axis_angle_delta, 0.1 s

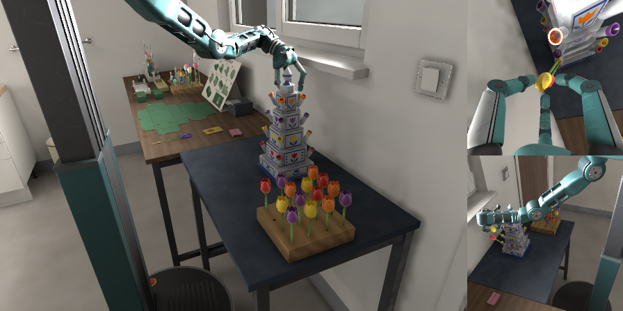R 601 187 278, 17 -37 -92, -66 64 -38, 39, tips 0 -28 153, 24 14 153, -24 14 153. Base. Camera 138 -882 608, 18 87 -46, 97 -23 -7

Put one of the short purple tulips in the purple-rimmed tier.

position: -2.7 0.1 3.3; rotation: -0.19 0.02 -0.98 1.3; thumb: 0.0 0.0 0.0; index: 0.0 0.0 0.0; middle: 0.0 0.0 0.0
base: 0.0 0.0 0.0
